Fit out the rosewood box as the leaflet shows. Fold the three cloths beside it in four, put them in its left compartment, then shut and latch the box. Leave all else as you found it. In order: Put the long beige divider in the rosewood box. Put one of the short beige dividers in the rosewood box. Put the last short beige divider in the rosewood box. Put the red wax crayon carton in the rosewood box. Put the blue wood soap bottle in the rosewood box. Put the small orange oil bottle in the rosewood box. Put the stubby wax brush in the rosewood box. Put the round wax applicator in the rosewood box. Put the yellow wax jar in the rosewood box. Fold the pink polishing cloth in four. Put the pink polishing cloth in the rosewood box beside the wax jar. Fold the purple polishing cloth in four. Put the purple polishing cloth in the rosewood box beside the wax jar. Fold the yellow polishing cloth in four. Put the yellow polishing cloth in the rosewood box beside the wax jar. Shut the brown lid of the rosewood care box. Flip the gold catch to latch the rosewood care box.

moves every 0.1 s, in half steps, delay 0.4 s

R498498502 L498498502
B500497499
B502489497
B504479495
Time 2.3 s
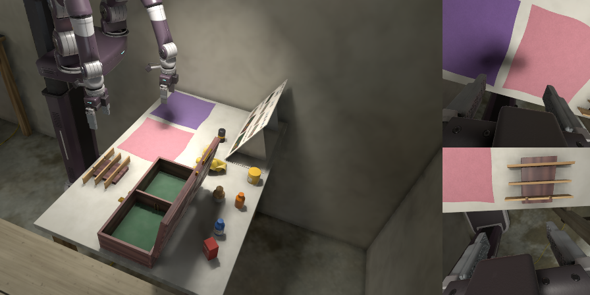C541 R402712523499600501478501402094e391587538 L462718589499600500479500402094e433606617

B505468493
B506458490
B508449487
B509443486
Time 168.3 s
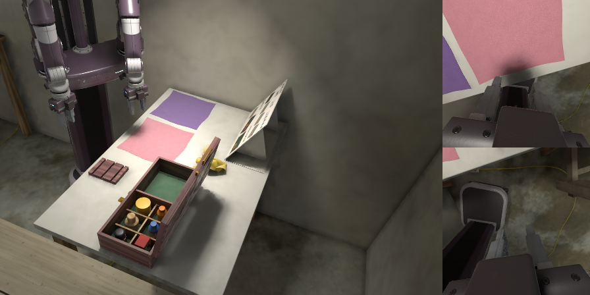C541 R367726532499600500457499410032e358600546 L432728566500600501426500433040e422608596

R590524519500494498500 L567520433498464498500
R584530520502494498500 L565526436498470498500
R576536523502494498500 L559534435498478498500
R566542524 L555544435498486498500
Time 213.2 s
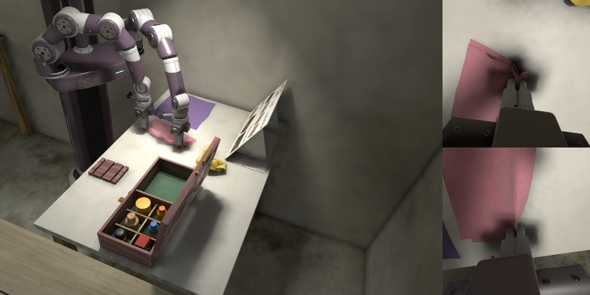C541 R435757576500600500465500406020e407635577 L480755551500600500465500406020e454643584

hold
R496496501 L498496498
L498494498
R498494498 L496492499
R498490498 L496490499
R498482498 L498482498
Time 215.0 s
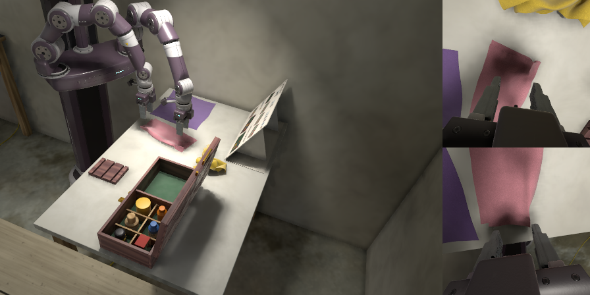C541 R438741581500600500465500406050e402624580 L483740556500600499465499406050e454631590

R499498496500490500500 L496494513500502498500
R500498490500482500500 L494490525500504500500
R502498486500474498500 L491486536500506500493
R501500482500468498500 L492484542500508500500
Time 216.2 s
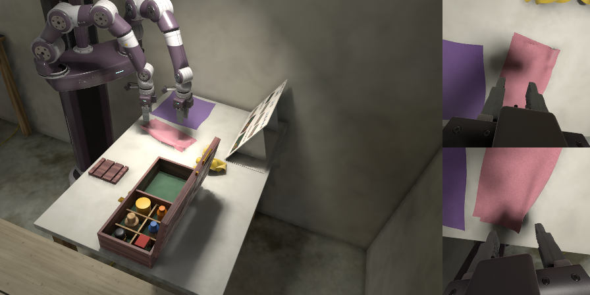C541 R439741575500600500502500400060e402624577 L481734570500600500457500410036e452621599

R501498482498466500500 L490484544500506500500
R501500482498468500500 L492482544500506500500
R502500484500470500500 L494484539502506500500
R500498488500478500500 L492488529502506500500
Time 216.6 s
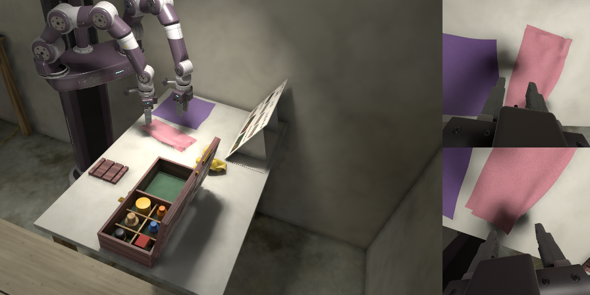C541 R440741571500600501527501404060e402624574 L480731579500600500452499412036e452616605

R499498492500486498500 L493492519
hold
R498498498500498500500
hold
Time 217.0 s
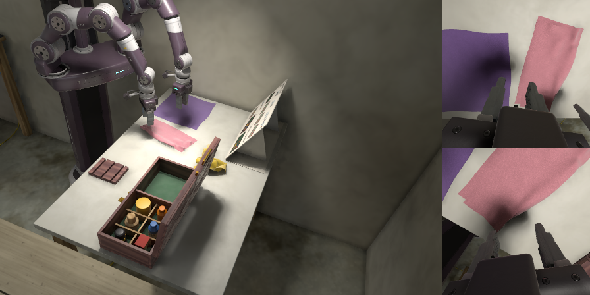C541 R441741568499600500549501413060e403625572 L479728588500600499448499415036e450611610

hold
hold
B503497508
B508491522
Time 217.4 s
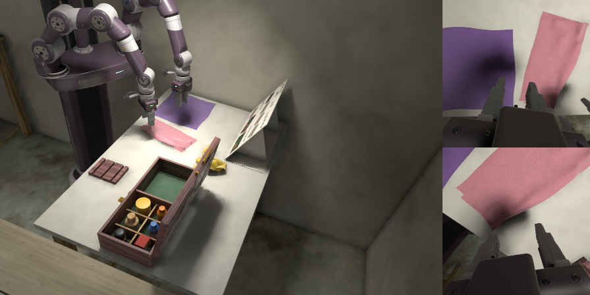C541 R441741566500600500554500416060e403625571 L478727591500600500447500416036e450610612

B514484538
B519479551
B523475562
B526472569
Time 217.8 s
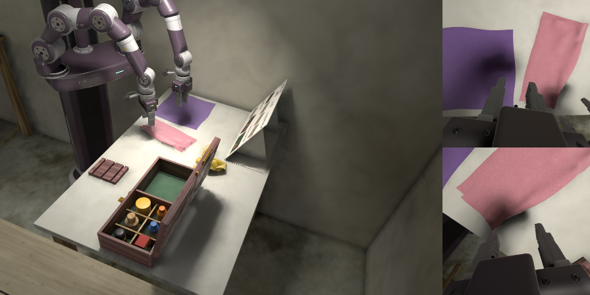C541 R442741567500600500555500416060e403625571 L478727591500600500447500415036e450610612

B528470573
B528470574
B526472570
B523476562
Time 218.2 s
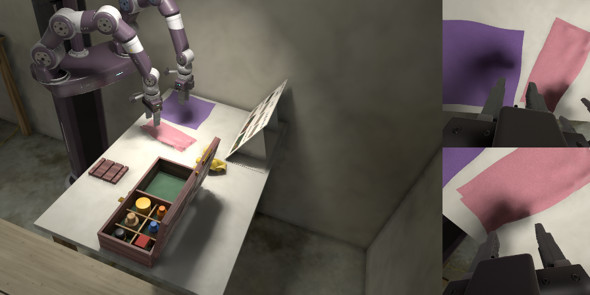C541 R448741566500600500566500425060e409625565 L481727596500600500459500409036e450610613

B519480551
B514485537
B507491521
hold
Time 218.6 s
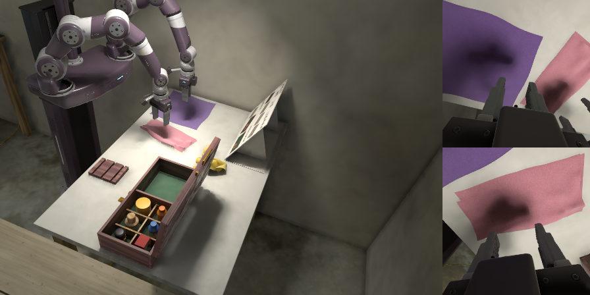C541 R457741568500600500580501440060e419625559 L483727604500600500479500402036e449611614

hold
hold
hold
hold
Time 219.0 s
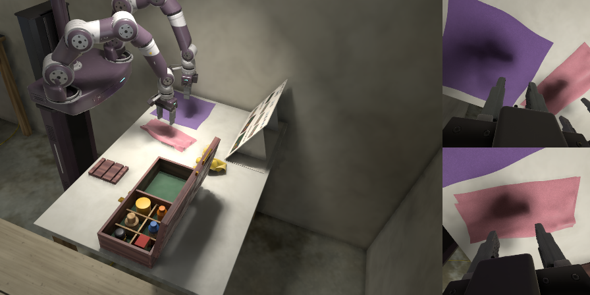C541 R462741570499600500586501450060e425625557 L484727608500600500491500400036e448610615

hold
hold
hold
hold
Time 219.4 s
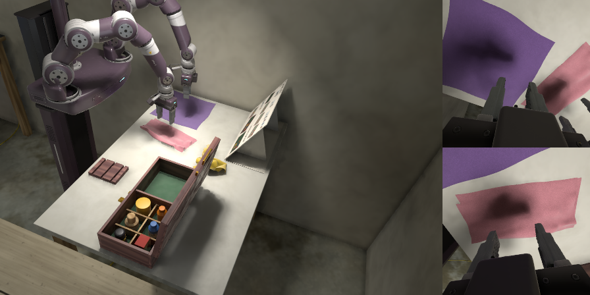C541 R461741571500600500587500450060e425625557 L483727609500600500491500400036e448610615

hold
R500514498
R502532498
R504552497500502500500
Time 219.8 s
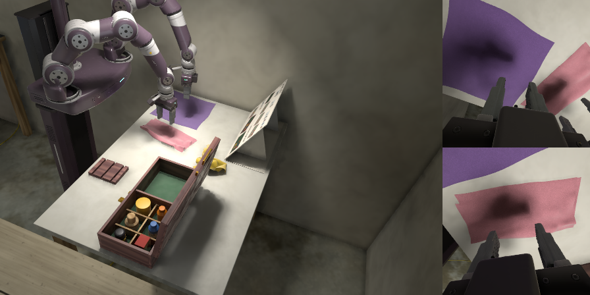C541 R462741571500600500586500450060e425625557 L483727609500600500491500400036e448610615

R506560497500502498500
R506556497500502498500
R502544498
R500534498
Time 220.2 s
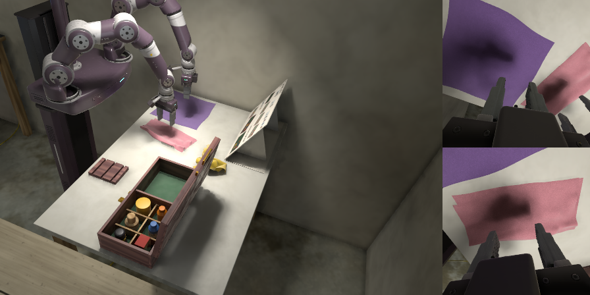C541 R462744570499600500587501450060e427628557 L483727609500600500491500400036e448610615

R498526498
R498518500
R498514500
R498510500
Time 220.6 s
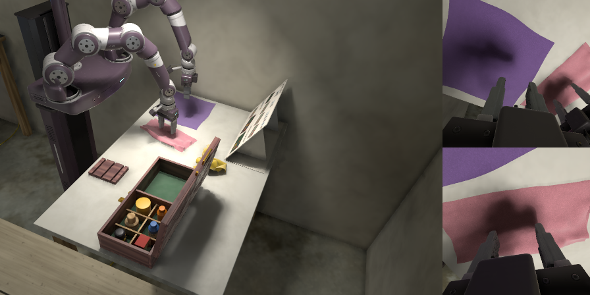C541 R463756570499600500586500449060e431637559 L483727609500600500491500400036e448610615

R498508498
R498506498
R498504498
hold
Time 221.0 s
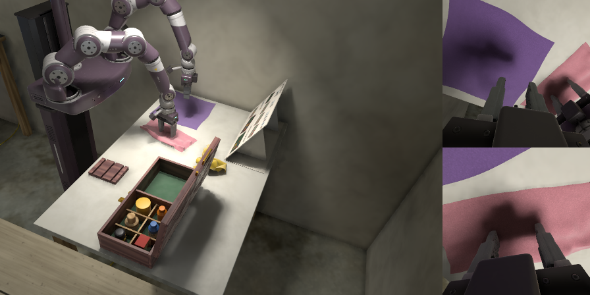C541 R463760570500600500586500449060e432641559 L483727609500600500491500400036e448610615

hold
R498502498
R498504498
hold
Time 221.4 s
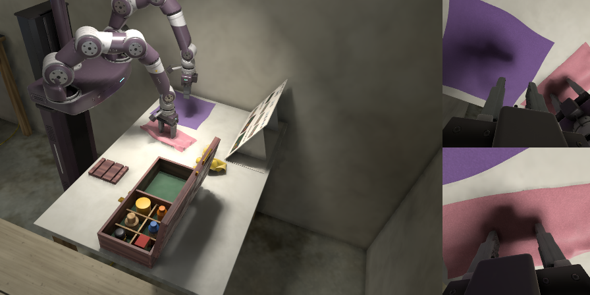C541 R463762570500600500586500449060e432643559 L483727609500600500491500400036e448610615

R498506498
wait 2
R498506498500500498497
R498506498500500498496
R498506498500500500497
hold
R498506498500500498497
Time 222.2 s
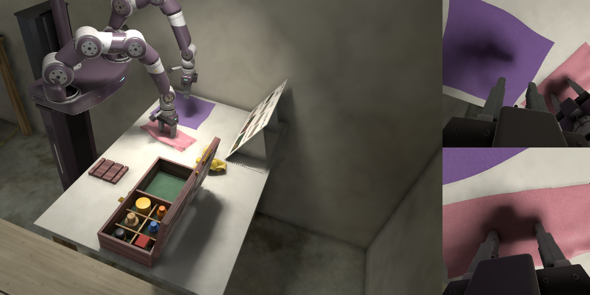C541 R463762570500600500586500449060e433643559 L483727609500600500491500400036e449611615

hold
R498506498500500500497
hold
R498506498500500498497
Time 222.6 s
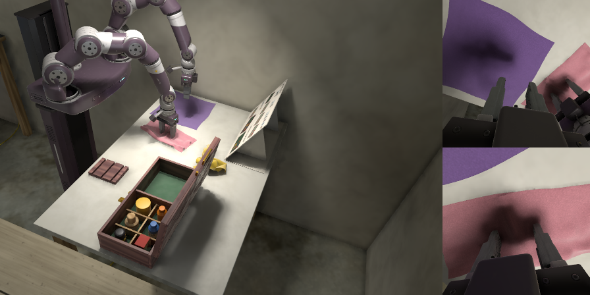C541 R463762570500600500586500449052e433643559 L483727609500600500491500400036e449611615

hold
R496506499500500500497
hold
R498506498500500498497
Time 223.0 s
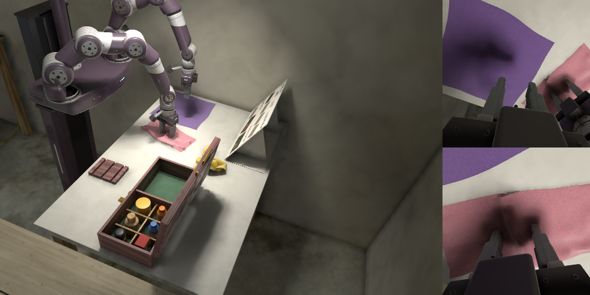C541 R464762570500600500586500449046e433643559 L483727609500600500491500400036e449611615

hold
R498506498500500500497
hold
R498506498500500498497
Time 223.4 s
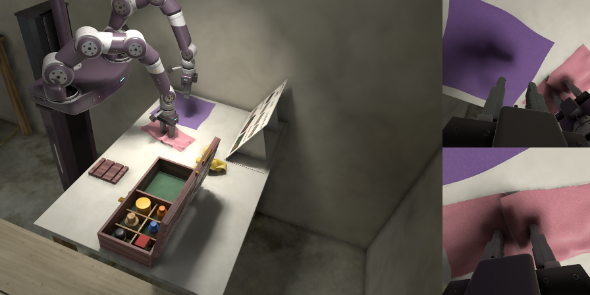C541 R464762570500600500586500449041e433643559 L483727609500600500491500400036e449611615

hold
R496506499500500500497
hold
R498506498500500500497
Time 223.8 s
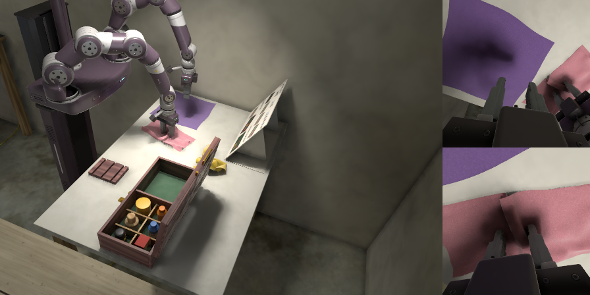C541 R464762570500600500586500449036e433643559 L483727609500600500491500400036e449611615

hold
R496506499500500498497
hold
R496506499500500500497
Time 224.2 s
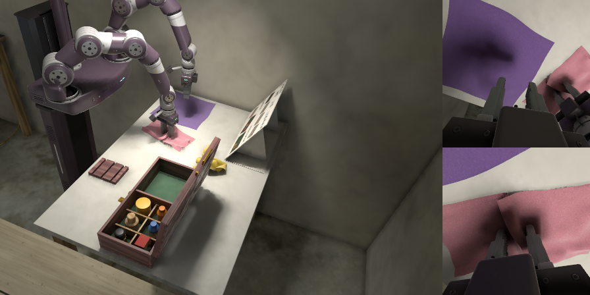C541 R464762570500600500586500449030e433643559 L483727609500600500491500400036e448611615

hold
R497506496500500500497
hold
R496506499500500498497
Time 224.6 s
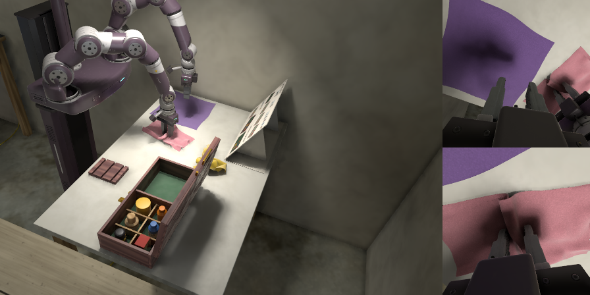C541 R463762570500600500586500449025e433643559 L483727609500600500491500400036e448611615

hold
R496506499500500500497
hold
R498506498500500500497
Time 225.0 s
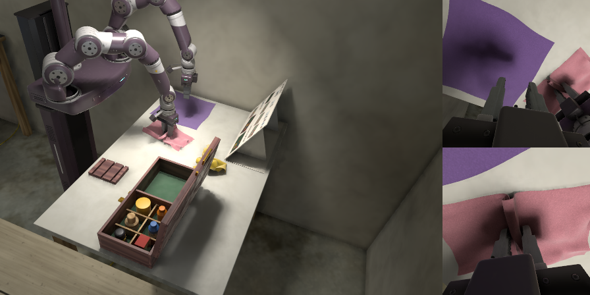C541 R464762570500600500586500449020e433643559 L483727609500600500491500400036e448611615

hold
R498506498500500500497
hold
R495506497500500498497
